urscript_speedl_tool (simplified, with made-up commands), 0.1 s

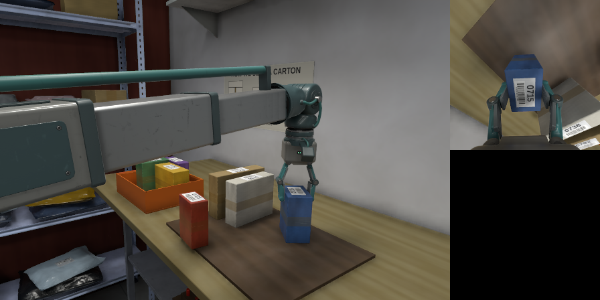R 173 242 682, 0 100 0, -100 0 1, 57. Base. Camera 1203, 0 19 98, 100 -1 0

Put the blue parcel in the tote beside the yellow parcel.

speedl(in_tool([-0.001, 0.000, -0.021, 0.00, 0.00, 0.00]), a=5)
rq_move(116)
set_base([0.000, 0.000, 0.00])
